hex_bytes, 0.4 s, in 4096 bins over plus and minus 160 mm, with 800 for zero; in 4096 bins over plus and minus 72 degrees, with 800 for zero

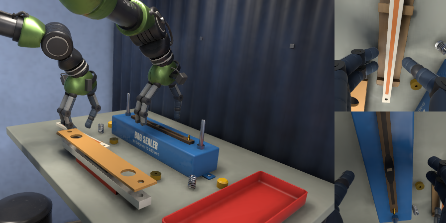R -4 215 731, -3 100 -3, -75 -4 -66, 108, tips 0 -64 146, 12 62 147, -12 62 147. L -227 262 757, -3 100 -3, 66 4 75, 34, tips 0 26 146, 12 -25 147, -12 -25 147. Base. Camera 313, 2 26 96, 100 -7 0

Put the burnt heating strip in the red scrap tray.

7FF7F487A80080080067A8008C77F780073E7F680073F7FD80080B8D2800800800D2A8007977FC80086C7FF800860801800800800
